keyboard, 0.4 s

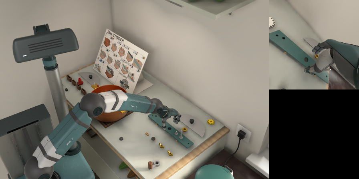R 148 1200 1141, 4 100 -4, 79 0 61, 65, tips 15 7 125, 24 86 125, 7 86 125. Base. Camera 1270, -2 64 77, 100 4 0

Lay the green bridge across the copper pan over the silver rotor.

> f2 w2 x1
